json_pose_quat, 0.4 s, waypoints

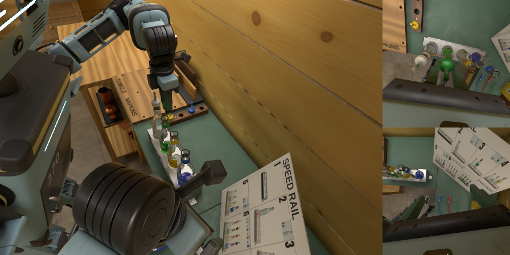R 451 -262 1187, 34 25 -91, 60 -80 0, 110. L 417 136 1120, 1 0 -100, 34 -94 0, 30. Base. Camera 429 -407 1578, 9 68 -73, 99 -12 1
{"right": {"position": [0.451, -0.262, 1.187], "rotation": [0.067, -0.927, -0.306, -0.206], "gripper": 0.110}, "left": {"position": [0.417, 0.136, 1.120], "rotation": [0.001, -0.985, -0.170, -0.005], "gripper": 0.030}, "base": [0.000, 0.000, 0.000]}

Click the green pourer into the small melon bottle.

{"left": {"position": [0.408, 0.123, 1.121], "rotation": [-0.002, -0.985, -0.171, -0.003], "gripper": 0.000}}
